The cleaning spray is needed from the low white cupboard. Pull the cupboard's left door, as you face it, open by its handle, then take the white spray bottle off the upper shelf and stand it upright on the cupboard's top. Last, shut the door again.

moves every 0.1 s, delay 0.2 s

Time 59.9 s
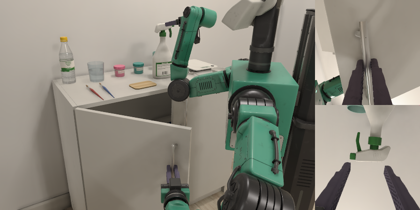C522 R518526567456518588411500455060e522580501 L516633441497499600400500497012e543585334

R500483503501503501500 L515502552499498500500
R500491502 L511502553499498500500
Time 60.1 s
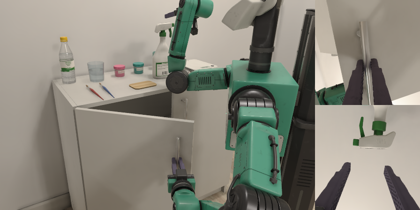C522 R518519568460518590408500460060e522575501 L520633452495500600400500495012e544593337

L508503553499498500500
L505503553499498500500
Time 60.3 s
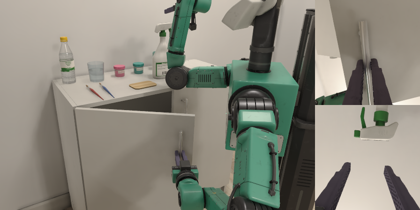C522 R518516568462518591408500461060e522574502 L523633464493500600400500493012e547604343

L502503554499498500500
L498503554499498500500
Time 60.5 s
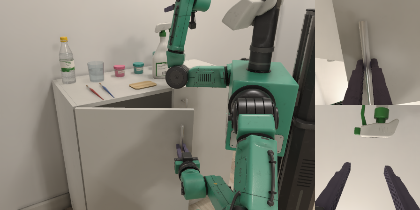C522 R518516568462517591408500461060e522574502 L524633476491500600400500491012e551614351

L495503554499498500500
L492503553499498500500
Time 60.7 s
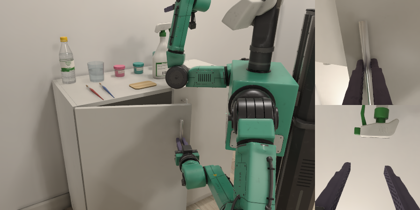C522 R518516568462517591408500461060e522574502 L524633488489500599401500489012e554622362

L489503551499498500500
L488503545499498500500
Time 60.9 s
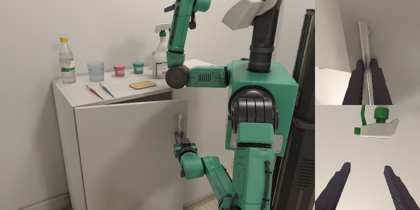C522 R518516568462517591408500461060e522574502 L522633499487500599401500487012e555627374

L488503538
L490503529499499500500
